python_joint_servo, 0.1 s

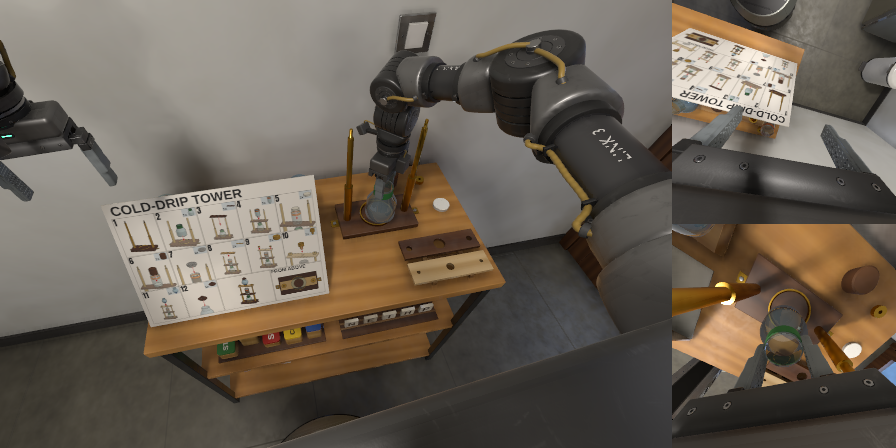R joints 89 21 -117 58 -66 14 -92, 637 -287 151, -1 0 -100, 67 -74 -1, 47. L joints 123 29 -125 92 -72 28 148, 566 285 388, 0 0 -100, 0 100 0, 110. Torso joints 835. Base. Head -15 53. Camera 123 -20 743, 58 -16 -80, -26 -96 0
right.servo_j([1.556, 0.368, -2.043, 1.017, -1.156, 0.242, -1.607])
right.gripper.move(0.047)
left.servo_j([2.152, 0.509, -2.178, 1.606, -1.255, 0.489, 2.591])
left.gripper.move(0.110)
torso.move(0.835)
base.move(0.000, 0.000, 0.000)
head.move(-0.266, 0.920)

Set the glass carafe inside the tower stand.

right.servo_j([1.547, 0.300, -2.113, 0.875, -1.119, 0.325, -1.792])
right.gripper.move(0.037)
left.servo_j([2.154, 0.509, -2.175, 1.611, -1.256, 0.488, 2.597])
